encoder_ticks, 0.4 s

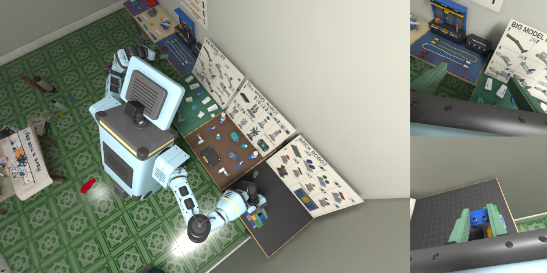R joints 90 124 -77 115 -134 86 112, 173 -778 131, -25 -78 -57, -95 31 0, 30. L joints 108 52 -33 122 -124 102 46, 555 301 322, 82 -1 -58, -1 -100 0, 110. Torso joints 329. Base. Camera 52 -530 1223, 25 25 -94, 64 -77 -4
3072,3460,1171,3361,524,3025,3318,30,3272,2644,1667,3441,642,3203,2575,110,329,0,0,2048

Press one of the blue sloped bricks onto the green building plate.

3089,3474,1149,3358,514,3005,3305,0,3272,2644,1667,3440,642,3203,2575,110,329,0,0,2048
